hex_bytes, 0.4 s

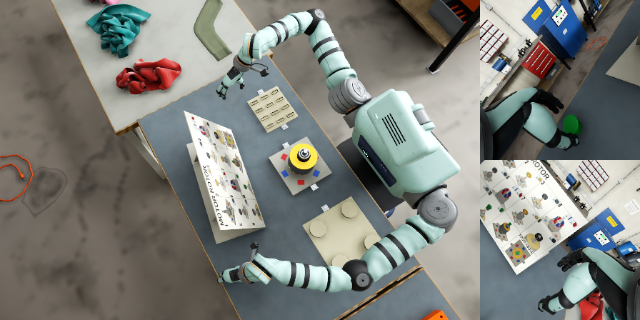R -70 1078 655, 0 100 0, -87 0 -49, 63, tips 13 1 105, 18 77 106, 3 77 106. L -74 1237 27, 0 100 0, 97 0 25, 50, tips 13 -8 105, 18 -71 106, 3 -71 106. Base. Camera 1279, -4 94 34, 100 4 0

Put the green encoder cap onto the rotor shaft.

8008008008008008003A180080080080080080080080080080781086380080080060D800800800800800800800800800800800800
